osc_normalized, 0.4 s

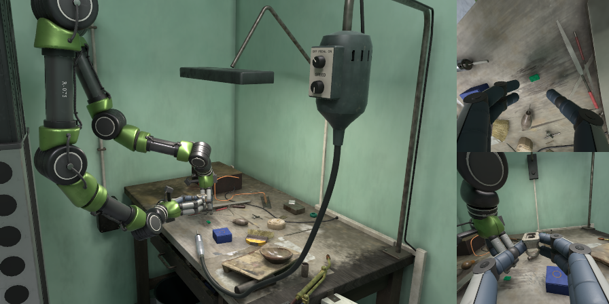R 463 -42 147, 98 17 8, 17 -98 -2, 16, tips 0 -17 145, 12 16 146, -12 16 146. L 537 69 60, 5 -15 -99, 47 88 -11, 43, tips 0 31 146, 12 -29 146, -12 -29 147. Base. Camera 83 -1252 645, 36 90 -25, 93 -37 1

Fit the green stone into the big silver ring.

[0.000, 0.000, 0.000, 0.000, 0.000, 0.000, 0.99, 0.000, 0.003, -0.010, 0.000, 0.000, 0.000, 0.000, 0.000, 0.000, 0.014, -0.028, -0.023, 0.176, 0.014, -0.467, 0.31, 0.000, 0.000, 0.000, 0.000, 0.000, 0.000, 0.000, 0.000, 0.000, 0.000, 0.000, 0.000]
